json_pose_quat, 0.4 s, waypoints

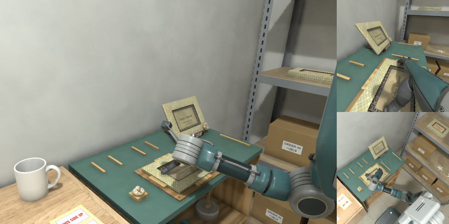R 547 -178 800, 57 -7 -82, -1 -100 8, 96, tips 16 -37 106, 21 130 107, 4 131 108, -12 132 104, -31 125 84. Base. Camera 55 446 1273, 63 -70 -34, -73 -68 5
{"arm": {"position": [0.547, -0.178, 0.800], "rotation": [0.040, 0.954, 0.007, 0.296], "gripper": 0.096, "thumb": [0.016, -0.037, 0.106], "index": [0.021, 0.130, 0.107], "middle": [0.004, 0.131, 0.108], "ring": [-0.012, 0.132, 0.104], "little": [-0.031, 0.125, 0.084]}, "base": [0.000, 0.000, 0.000]}

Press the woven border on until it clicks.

{"arm": {"position": [0.547, -0.178, 0.836], "rotation": [0.048, 0.954, 0.009, 0.296], "thumb": [0.013, -0.036, 0.106], "middle": [0.004, 0.130, 0.108], "ring": [-0.014, 0.130, 0.105]}}
